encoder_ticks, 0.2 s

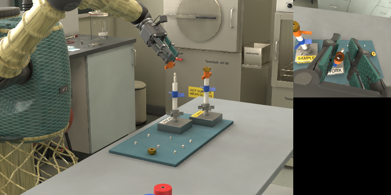R joints 128 19 77 119 76 99 117, 660 38 292, 72 -32 -61, -40 -92 1, 19. Torso joints 494. Camera 1336 -1635 627, -41 87 -27, 91 42 -1
3505,2264,2922,3403,2912,3173,3385,19,494

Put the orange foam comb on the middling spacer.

3523,2276,2885,3395,2911,3137,3373,0,493
